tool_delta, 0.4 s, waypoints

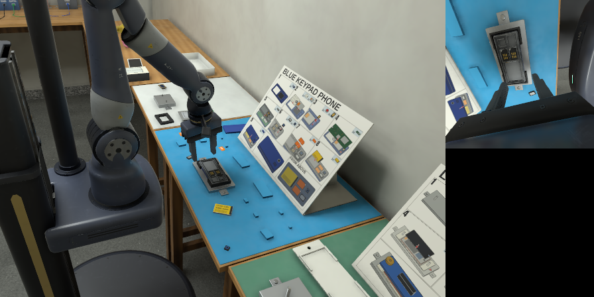R -19 595 878, 10 99 9, -86 13 -49, 54. Base. Camera 1460, 4 55 84, 100 -7 0

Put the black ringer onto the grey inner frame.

R430529506528495475477 B500500500
